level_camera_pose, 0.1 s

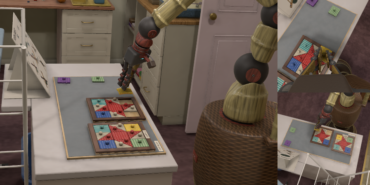R 0 698 1737, -27 93 27, 71 0 71, 13. Camera 795, 3 39 92, 100 -8 0
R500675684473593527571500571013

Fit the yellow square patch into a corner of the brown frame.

R502676681475593527573499569010
